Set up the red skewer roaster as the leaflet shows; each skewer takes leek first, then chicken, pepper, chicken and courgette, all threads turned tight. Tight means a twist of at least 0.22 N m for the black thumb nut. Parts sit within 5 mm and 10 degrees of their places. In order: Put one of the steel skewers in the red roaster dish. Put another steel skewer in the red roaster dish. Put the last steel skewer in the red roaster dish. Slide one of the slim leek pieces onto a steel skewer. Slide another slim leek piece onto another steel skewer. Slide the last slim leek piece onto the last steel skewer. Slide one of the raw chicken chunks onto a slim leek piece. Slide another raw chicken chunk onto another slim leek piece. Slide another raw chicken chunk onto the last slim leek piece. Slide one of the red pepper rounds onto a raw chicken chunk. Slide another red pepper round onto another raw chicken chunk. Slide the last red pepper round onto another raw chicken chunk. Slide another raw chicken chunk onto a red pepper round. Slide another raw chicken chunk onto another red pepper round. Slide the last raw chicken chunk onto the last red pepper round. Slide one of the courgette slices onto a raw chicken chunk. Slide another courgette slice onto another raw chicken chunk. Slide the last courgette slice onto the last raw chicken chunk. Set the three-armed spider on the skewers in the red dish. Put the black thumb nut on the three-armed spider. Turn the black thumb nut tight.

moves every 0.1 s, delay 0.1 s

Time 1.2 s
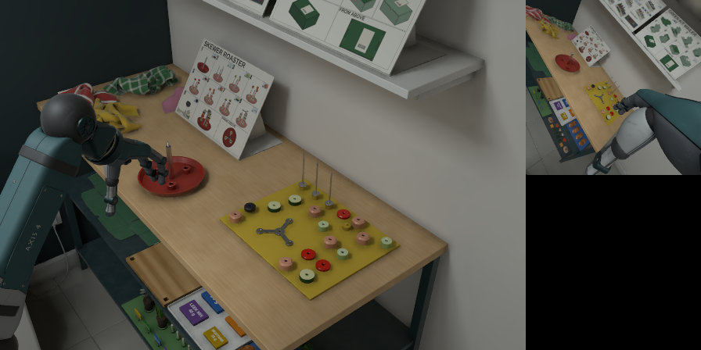C535 R447656458500600500554500584096t515488623i521606624m504606625e404673384

hold
B500500503
B500500512
B500500524
B500500536
B500500546
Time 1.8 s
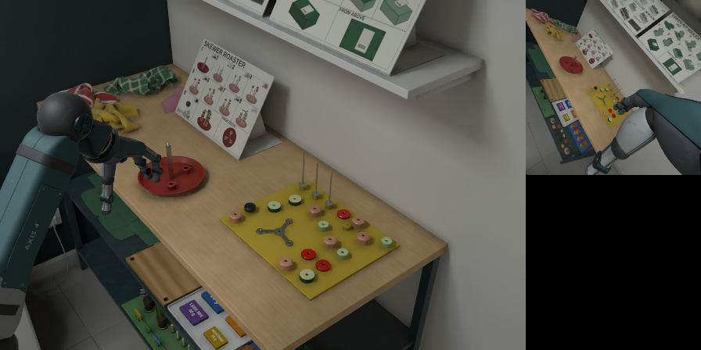C535 R444656459500600500551500586096t515488623i521606624m504606625e404673383

B500500556
R499500500 B500500565
B500500572
B500500577
B500500579
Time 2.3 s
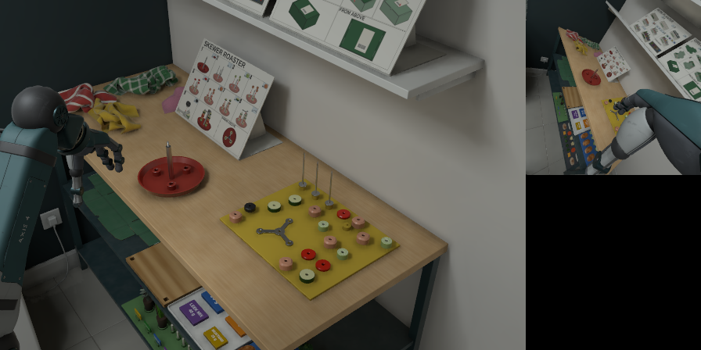C535 R423656467500600500527500596096t515488623i521606624m504606625e404673383

B500500580
B500500580
B500500578
B500500574
B500500568
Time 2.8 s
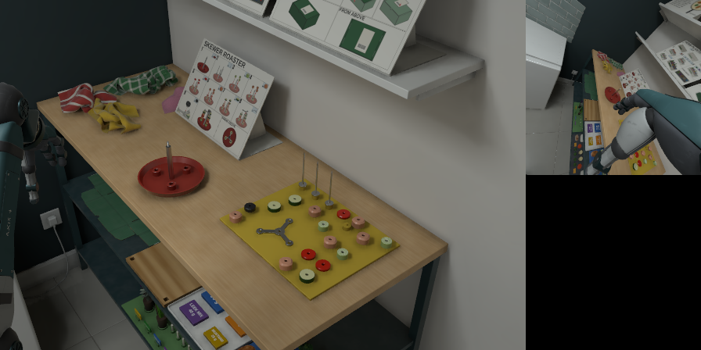C535 R402656469500600500501500600096t515488623i521606624m504606625e405673383

B500500561
B500500551
B500500541
B500500530
B500500518
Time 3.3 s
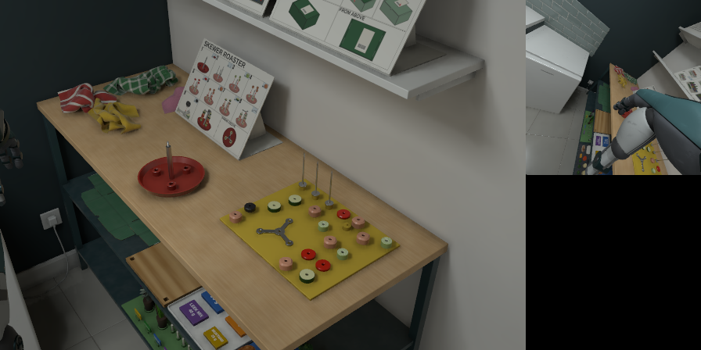C535 R386656467500600500482500598096t515488623i521606624m504606625e405673383

B501500506
R501500501 B506500500
B516500499
B527500500
B536500500
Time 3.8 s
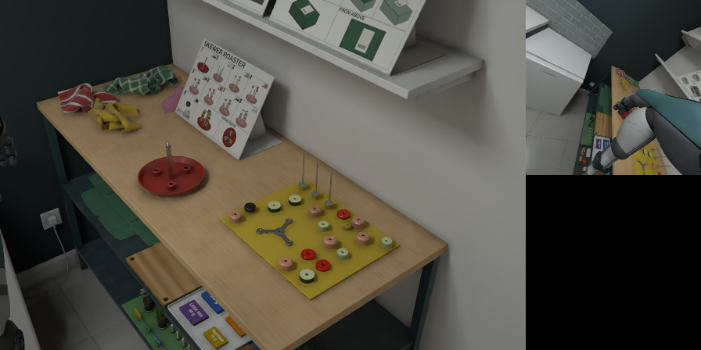C535 R384656470500600500480500598096t515488623i521606624m504606625e405673386

B544500500
R500500500 B552500500
B560500500
B565500500
B568500500
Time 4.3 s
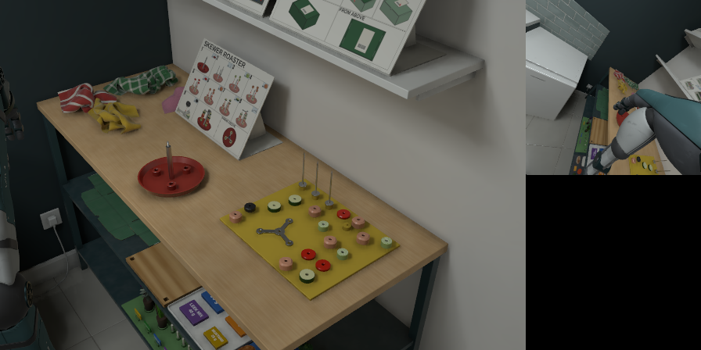C535 R378656496500600500480500598096t515488623i521606624m504606625e400673410

B570500500
B570500500
B569500500
B567500500
B564500500
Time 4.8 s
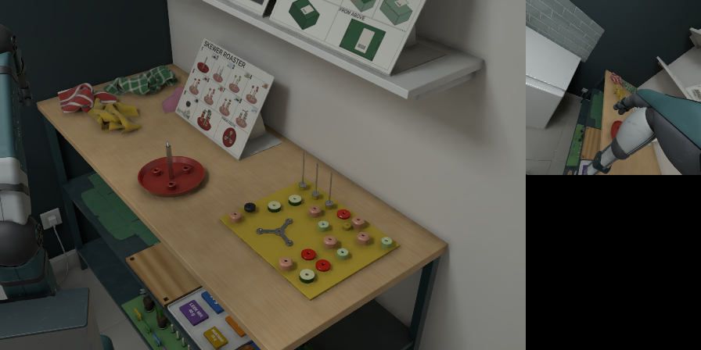C535 R371656532500600500480500598096t515488623i521606624m504606625e393673446

B558500500
B551500500
B543500500
B534500500
B524500500
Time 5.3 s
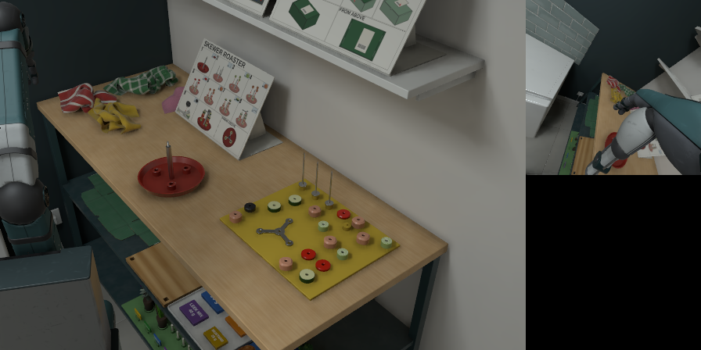C535 R365656561500600500480500598096t515488623i521606624m504606625e387673478

B514500500
B505500499
B501500492
B499500481
B500500469
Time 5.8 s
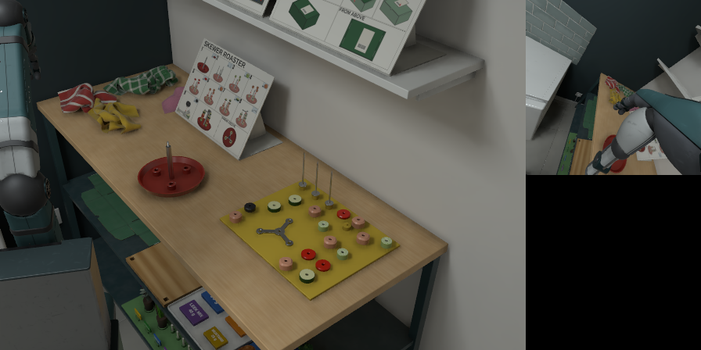C535 R366656564500600500481500598096t515488623i521606624m504606625e386673481

B500500459
B500500449
R501500500 B500500440
B500500432
B500500426
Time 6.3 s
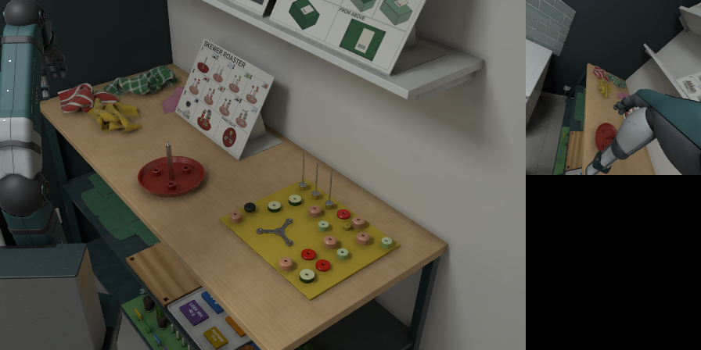C535 R383656567500600500502500600096t515488623i521606624m504606625e385673481

B500500422
B500500420
B500500418
B500500419
R501500500 B500500420
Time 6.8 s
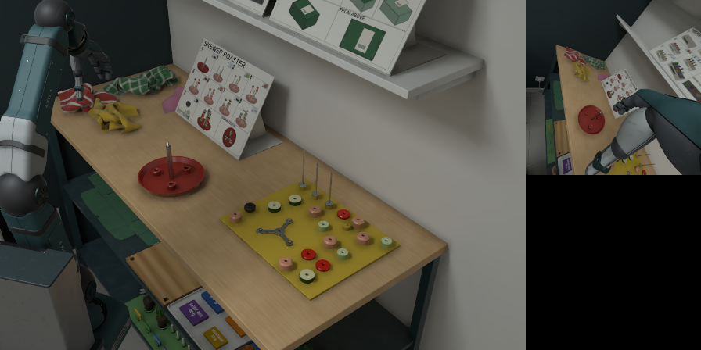C535 R405656564500600500528500596096t515488623i521606624m504606625e385673481

B500500424
B500500430
B500500437
R500500500 B500500445
B500500454
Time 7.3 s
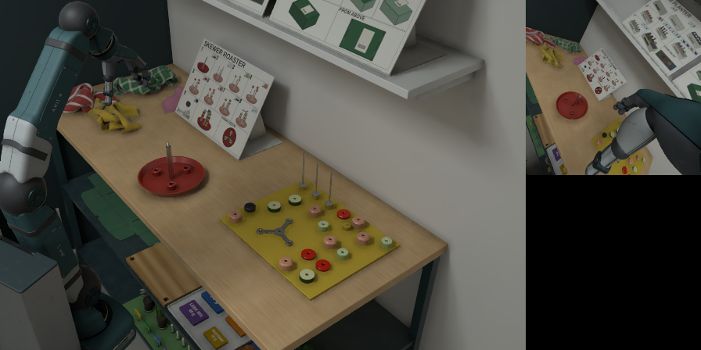C535 R425656557500600500552500586096t515488623i521606624m504606625e384673481

B500500464
B500500475
R500500500 B500500486
R499500500
hold
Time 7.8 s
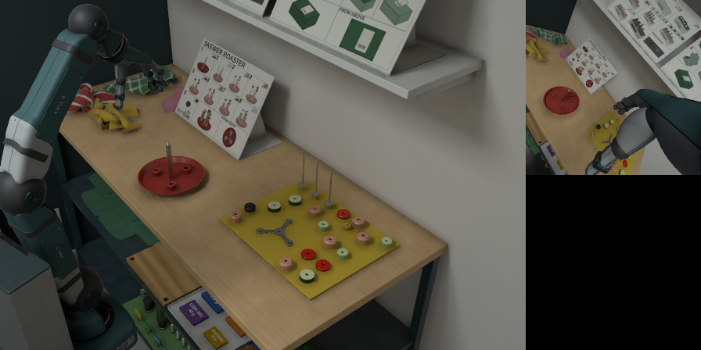C535 R432656552500600500560500580096t515488623i521606624m504606625e384673481

hold
hold
hold
R500497500
R500492500e500492500
R500487500e499485499
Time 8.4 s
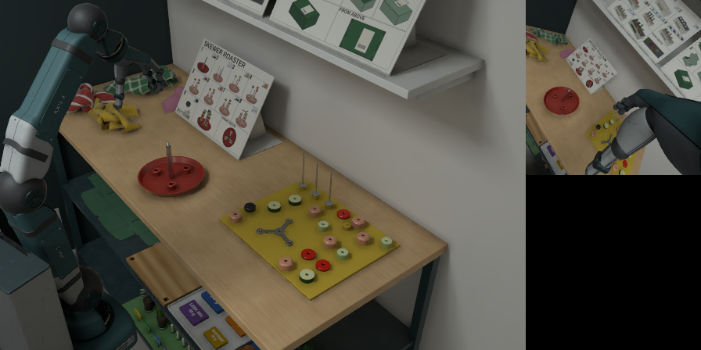C535 R432655552500600500560500580096t515488623i521606624m504606625e384673482

R500482500e499480499
R500477500e501479502
R501473500e503477505
R501474500e503477504
R501478500e501478501
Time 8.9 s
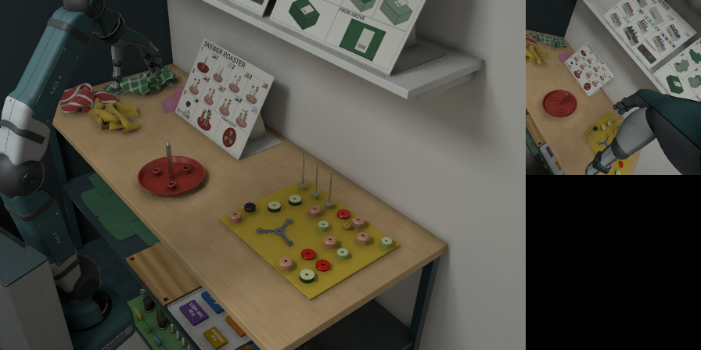C535 R432644552500600500560500580096t515488623i521606624m504606625e385663482

R500479500e500479500
R500479500e500479500
R500480500e500479499
R500479500e500479500
R500479500e500479499
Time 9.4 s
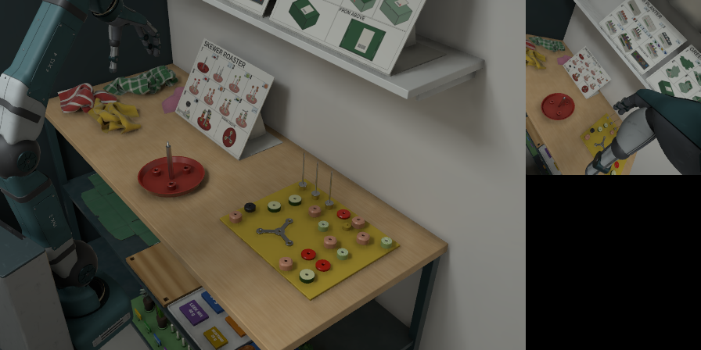C535 R432631552500600500560500580096t515488623i521606624m504606625e385650483

R500479500e500479499
R500479500e500479500
R500479500e500479500
R500479500e500479500
R500479500e500479500
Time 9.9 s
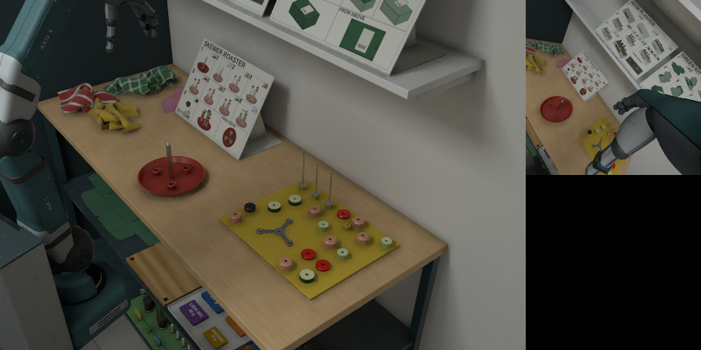C535 R432621552500600500560500580096t515488623i521606624m504606625e385641483

R500480500e499479499
R500480500e499479499
R500479500e500479500
R500479500e500479500
R500483500e498479497
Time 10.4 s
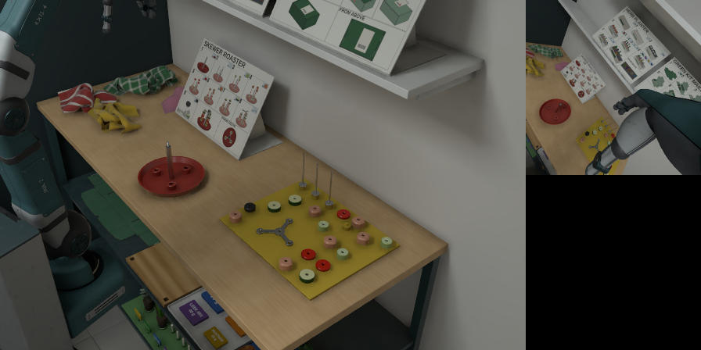C535 R432609552500600500560500580096t515488623i521606624m504606625e385627483

R500488500e496483495
Re498491497
hold
hold
hold
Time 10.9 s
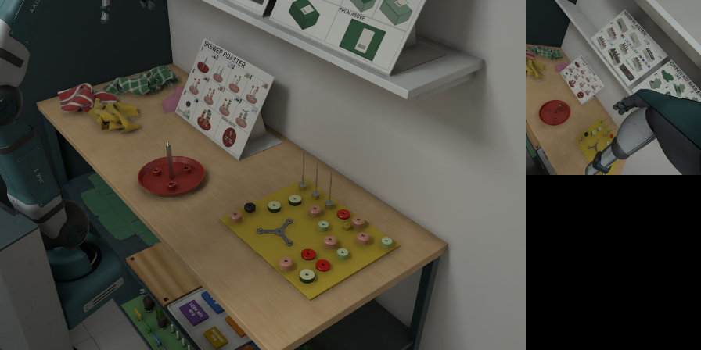C535 R432607553500600500560500580096t515488623i521606624m504606625e384623481

R500499499
hold
Rm500497500
Ri498500500m500480498
Ri496500500m500453483
Ri495500500m502445459
Rm502463455
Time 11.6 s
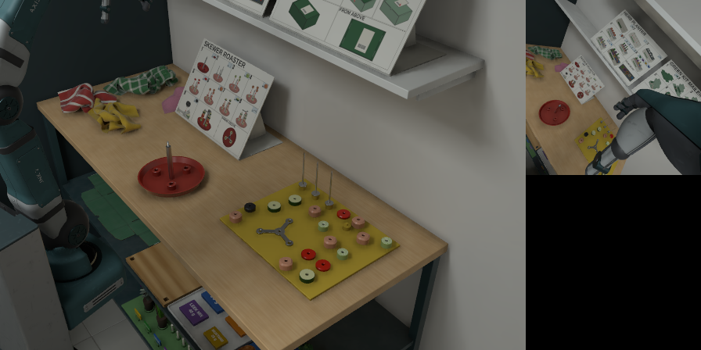C535 R432606552500600500560500580084t515488623i518605624m504568615e384623481

Ri498500500m502486469
hold
hold
R507508508t500502501i500498501
R515517517500501500500t500512501i500489501m500500499
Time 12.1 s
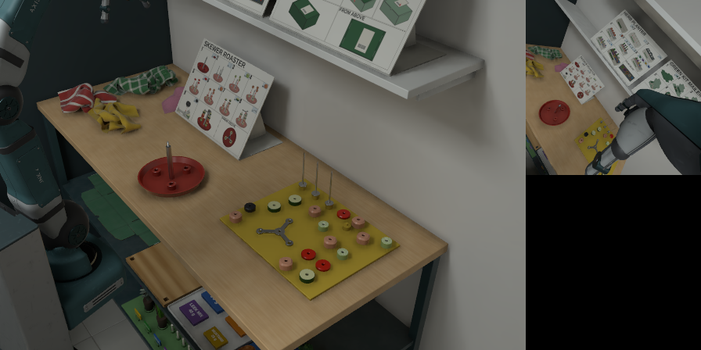C535 R432606552500600500560500580072t515488623i516605624m506543575e384623481

R523526525i500489501
R528531530500501500500t500512501i500487497
R531535531501502500500t500507499i500487488
R532536531501502499500t500504497i500486483
R532538530501502499500t500506493i501490487
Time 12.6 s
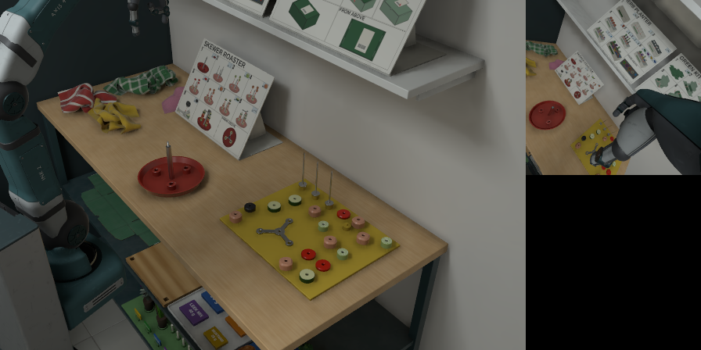C535 R445622567500600500562500579045t515503625i516583617m506543574e387622486

R532538529501502499500t500511485i501490494
R533539527501502499500t500510485i501490499
R533540525501502499500t501510489i502488500
R533542523501503499500t501509495i501495500
R533543521502503499500t501510498i500495500
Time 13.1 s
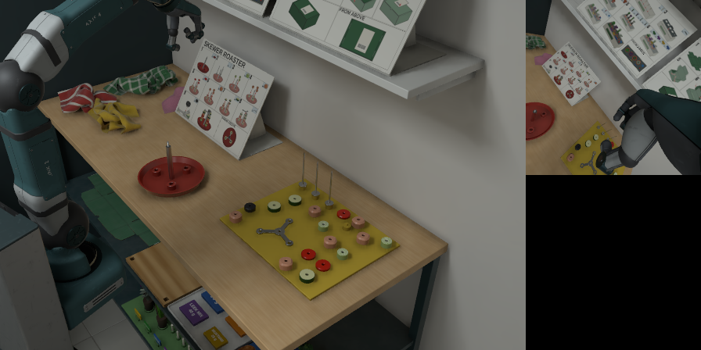C535 R462642581500600501565499576021t516518608i518566608m506543574e393621494

R533543519502503498500t501510499
R532544518
R532545516501503499500t500498499i501497498
R532546514501503499500t501504498i502491496m500500498
R533546513501503499500t500502500i500501500m500501500
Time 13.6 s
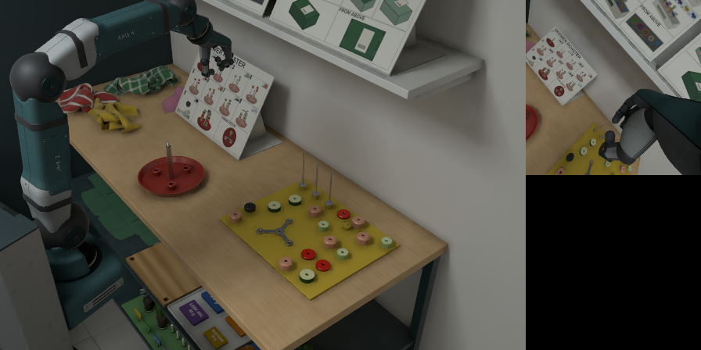C535 R479666591502600502568497573010t517527606i518561607m506543574e402622503

R533545513501503498500m500500501
R535545514501503498500t500501501i499505502
R536544514501503498500
R537543515501503499500
R537542515501503499500
